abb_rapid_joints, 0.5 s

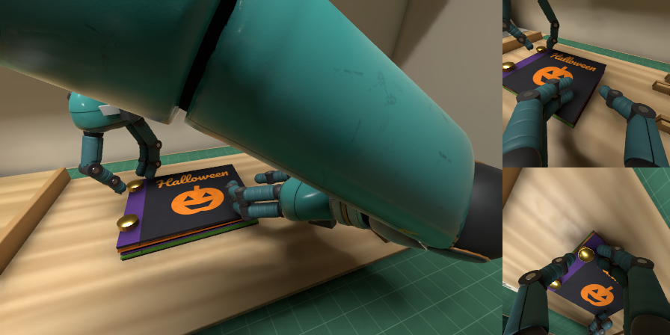R joints 100 13 -86 52 -85 78 -79, 528 67 62, -1 -1 -100, 74 -67 0, 31, tips 0 -25 145, 12 24 146, -12 23 147. L joints 97 -16 -107 65 -139 108 46, 450 -114 55, 83 43 -37, 45 -89 -1, 38, tips 0 28 146, 12 -27 147, -12 -27 147. Torso joints 470. Base. Head -19 30. Camera 193 -29 245, 82 -28 -50, -32 -95 0
T_ROB_R: MoveAbsJ [99.5,12.5,-86.1,51.9,-84.7,78.3,-78.6], vmax, fine, tool0;
T_ROB_R: g_MoveTo 31.3;
T_ROB_R: Set_thumb [0.0,-24.8,145.3];
T_ROB_R: Set_index [11.5,23.9,146.3];
T_ROB_R: Set_middle [-11.5,23.2,146.7];
T_ROB_L: MoveAbsJ [97.4,-15.6,-107.4,65.0,-138.8,108.4,45.8], vmax, fine, tool0;
T_ROB_L: g_MoveTo 38.0;
T_ROB_L: Set_thumb [0.0,28.0,145.6];
T_ROB_L: Set_index [11.5,-27.1,146.8];
T_ROB_L: Set_middle [-11.5,-27.0,146.8];
Set_torso [470.1];
Set_base [0.0,0.0,0.0];
Set_head [-18.6,30.1];

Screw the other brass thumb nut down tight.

T_ROB_R: MoveAbsJ [98.8,12.5,-84.8,51.9,-86.2,78.7,-142.3], vmax, fine, tool0;
T_ROB_R: g_MoveTo 31.5;
T_ROB_R: Set_thumb [0.0,-25.2,146.0];
T_ROB_R: Set_index [11.5,24.0,146.3];
T_ROB_R: Set_middle [-11.5,23.0,146.8];
T_ROB_L: MoveAbsJ [97.1,-15.5,-107.5,65.2,-138.8,107.9,46.2], vmax, fine, tool0;
T_ROB_L: g_MoveTo 39.0;
T_ROB_L: Set_thumb [0.0,27.7,145.9];
T_ROB_L: Set_index [11.5,-27.4,146.8];
T_ROB_L: Set_middle [-11.5,-28.0,146.8];
Set_base [0.1,0.0,0.0];
